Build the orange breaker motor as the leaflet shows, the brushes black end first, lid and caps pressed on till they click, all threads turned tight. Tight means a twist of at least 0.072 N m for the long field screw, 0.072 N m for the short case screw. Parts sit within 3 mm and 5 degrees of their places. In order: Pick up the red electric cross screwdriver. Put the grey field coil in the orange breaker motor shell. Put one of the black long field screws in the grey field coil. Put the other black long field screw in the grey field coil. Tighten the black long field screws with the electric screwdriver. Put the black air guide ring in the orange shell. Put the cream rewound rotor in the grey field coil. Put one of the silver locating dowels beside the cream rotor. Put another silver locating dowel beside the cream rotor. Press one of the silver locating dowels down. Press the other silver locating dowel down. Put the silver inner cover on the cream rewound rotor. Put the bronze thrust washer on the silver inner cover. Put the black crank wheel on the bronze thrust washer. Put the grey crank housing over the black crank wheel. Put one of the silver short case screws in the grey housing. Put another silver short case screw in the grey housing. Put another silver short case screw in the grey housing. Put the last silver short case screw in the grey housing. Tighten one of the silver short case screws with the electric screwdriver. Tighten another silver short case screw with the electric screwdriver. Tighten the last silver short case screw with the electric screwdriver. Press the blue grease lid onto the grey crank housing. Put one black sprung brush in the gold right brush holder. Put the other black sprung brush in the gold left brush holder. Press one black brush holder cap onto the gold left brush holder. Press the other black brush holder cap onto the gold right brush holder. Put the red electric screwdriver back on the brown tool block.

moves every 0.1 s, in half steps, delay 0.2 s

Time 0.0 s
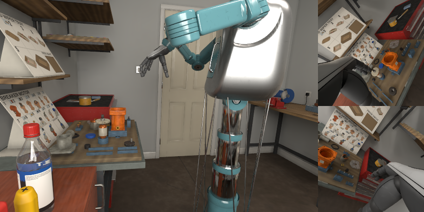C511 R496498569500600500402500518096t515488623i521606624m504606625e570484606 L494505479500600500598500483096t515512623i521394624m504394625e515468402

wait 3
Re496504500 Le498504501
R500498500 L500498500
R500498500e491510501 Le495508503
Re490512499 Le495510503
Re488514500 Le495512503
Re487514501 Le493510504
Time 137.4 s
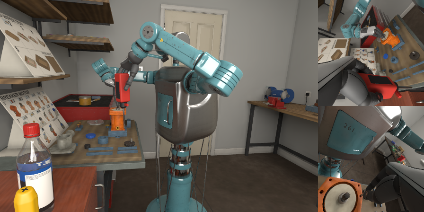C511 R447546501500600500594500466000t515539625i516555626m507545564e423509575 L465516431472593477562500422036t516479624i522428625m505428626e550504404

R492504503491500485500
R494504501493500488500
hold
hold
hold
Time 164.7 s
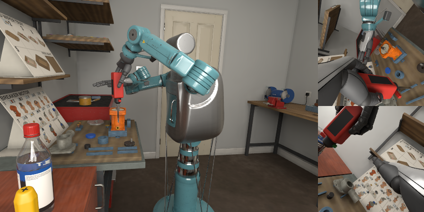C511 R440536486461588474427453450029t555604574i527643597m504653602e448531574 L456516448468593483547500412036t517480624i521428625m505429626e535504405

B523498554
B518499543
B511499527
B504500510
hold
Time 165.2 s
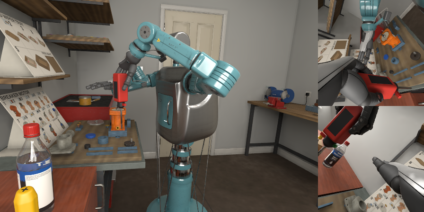C511 R440537464467588468437453437029t555604574i527643597m504653602e433531552 L464516430471593478562500421036t517480624i521428625m505429626e549504402

Lt501473493
hold
hold
R500500500
hold
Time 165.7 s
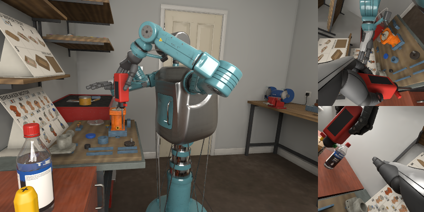C511 R441537464467588467437453438029t555604574i527643597m504653602e433531552 L464516430472593477562500421036t516480624i521428625m505429626e549504402

hold
Rt501500501i499499501
Rt515488507i497494507m499488511
Rt523462525i493481517m499445524
Rt510432541i491472521m500403503
Rt472411545i492472519m502408467
Rt441415529i495478512m503443450
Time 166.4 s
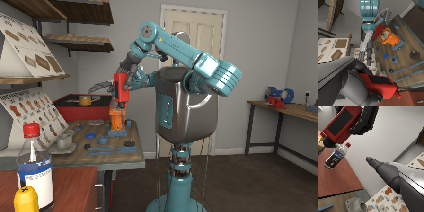C511 R441537464467588467437453438026t577573594i521627612m503601625e433531552 L464516430471593477562500421036t516480624i521428625m505429626e549504402

Rt446445511m502482464
Rt468471498
Rt487489497m500499496
R495500510502496499500t495503500i499496501
R480500540507484496500t497512501i499491502
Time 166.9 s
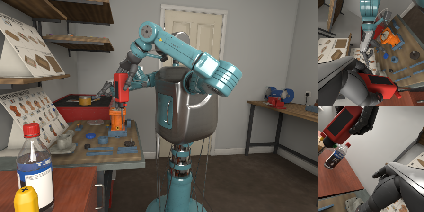C511 R441537464467588467437453438070t518489623i516606624m506544575e433531552 L464516430471593477562500421036t516480624i521428625m505429626e549504402

R464500571512470493500t499515500i499489501
R454500592516462488500t500512496i500487498
R450498602519458488500t500510491i500489494e469492639
R450498602520456490500t501512484i501488487e481484636
R450498602518456491500t501509490i500491491e495482625 Lt500473493i500518495m499507498
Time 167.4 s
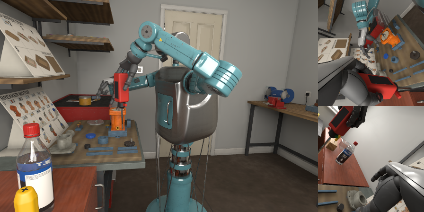C511 R432537483481594471454466418044t515506621i515588623m506544575e425531578 L464516430471593478562500421036t516480624i521428625m505429626e549504402

R450498602519458493500t500508500i501490497m500500498
R452498600520458495500t500500498i500500497m500500499
R452502600521458496500t499503497i500498499
R453510599521456496500t500512493i501490496m500500498
R456524596522456498500t499497499i499503499m501500500
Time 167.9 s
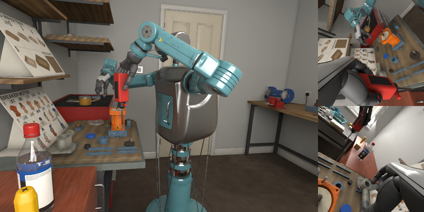C511 R419537510496599484489483402030t516516611i516579613m506544573e426526605 L464516430471593478562500421036t514480624i522429625m504428626e549504402

R457540590521460499500t500498501i500501500m500500501
R462558582519464500500t500493499i500506496 Lt503473493
R466572575515468502500
R470584566515470505500
R473590559515474505500
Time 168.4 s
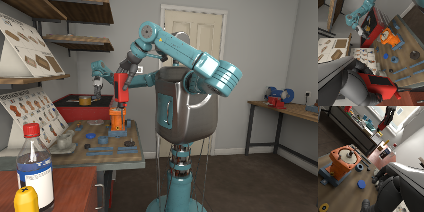C511 R408549534499600499523500403030t516516608i516578609m506544574e430528615 L464516430471593477562500421036t515480624i522429625m504428626e549504402

R475592555512476504500
R476588552510478505500
R479580546509480504500
R482568539509482504500
R485556533508486502500
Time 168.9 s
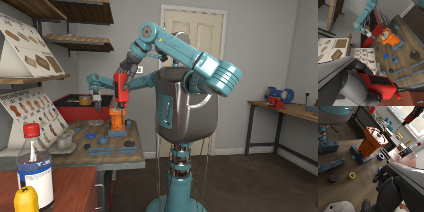C511 R401572549495599509544510411031t516516608i516579608m506544574e433535619 L464516430471593477562500421036t515480624i522429625m504428626e549504402

R490542525507490503500
R494520513
R498506504501498502500
R500500500
hold
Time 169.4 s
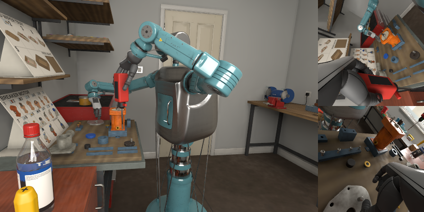C511 R399581555492599513551515415031t516516608i516579608m506544574e434537619 L464516430471593477562500421036t515480624i522429625m504428626e549504402

Lt504473492
hold
R500512500
R498532501
R497542502e502508499
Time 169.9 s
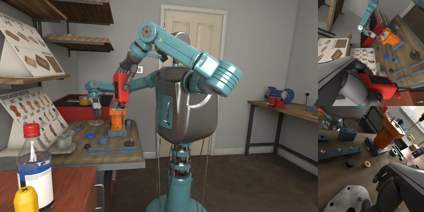C511 R399582554492599513551515415031t516516608i516579608m506544574e434537619 L464516430471593477562500421036t516480624i522428625m504428626e549504402

R497540502
R498532501
R501526502
R500516500
R500506500
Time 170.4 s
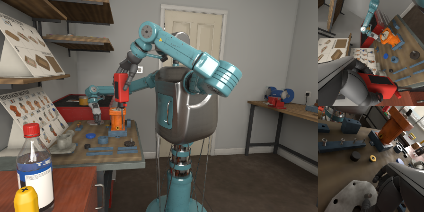C511 R398592555492599513551515415031t516516608i516579608m506544574e435540619 L464516430471593477562500421036t516479624i522428625m504428626e549504402

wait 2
Rt501503499i500497500
Rt502509499i501491500
Rt501511499i501488500
Rt501512500i501488500
Rt500505500i500499499 Lt501474493i498519495m501508498
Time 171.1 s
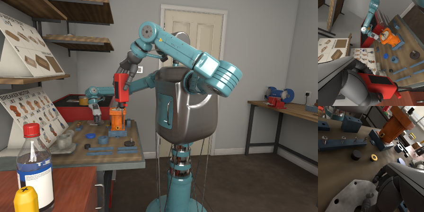C511 R398592555492599513551515415024t516519607i517574608m506544574e435540619 L464516430471593477562500421036t516479624i522428625m504428626e549504402

Rt500500499i501496498m500500499
Rt500504498i501493496m500500497
Rt501505498i502490496
R500500500m500500497
R500490500t501508498i502490497m500500497
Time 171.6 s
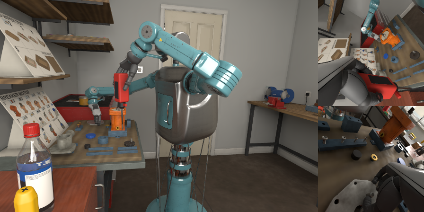C511 R398592555492599513551515415021t516521606i517572607m506544572e435540619 L464516430472593477562500421036t516479624i521428626m505428626e549504402

R500478500m500500497
R500462500i501490497m500500497
R502448496500504500500m500500497
R509432488500516500500
R515416479500528500500m500500497
